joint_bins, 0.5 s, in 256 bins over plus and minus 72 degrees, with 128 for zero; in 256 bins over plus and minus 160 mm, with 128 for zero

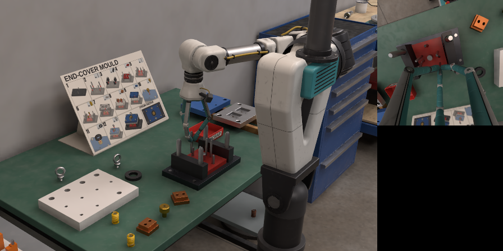R joints 67 59 -79 127 74 -90 23, 461 -229 971, 0 0 -100, 72 70 0, 3, tips 0 -7 199, 7 4 199, -8 4 199. Torso joints 469. Base. Camera -454 1026 1735, 54 -73 -42, -80 -60 3

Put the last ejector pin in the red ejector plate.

126 128 127 127 126 129 127 0 128 128 128 128 128 128 128 128 128 128 128 128 128
